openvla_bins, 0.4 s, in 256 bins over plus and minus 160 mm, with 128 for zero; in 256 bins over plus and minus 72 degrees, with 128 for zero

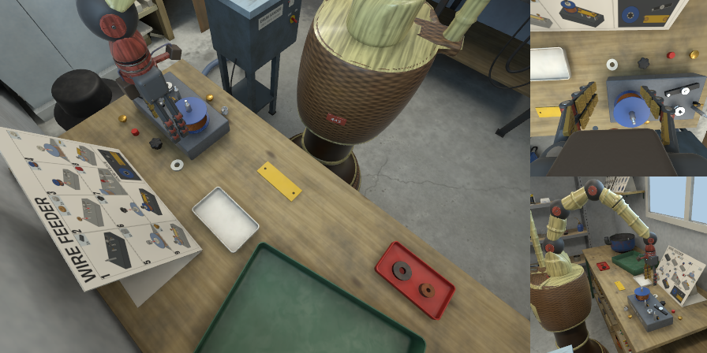R -249 -136 641, -2 43 90, -72 -64 29, 89. Camera 1438, 2 -44 -90

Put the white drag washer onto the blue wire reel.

117 179 175 128 129 128 94
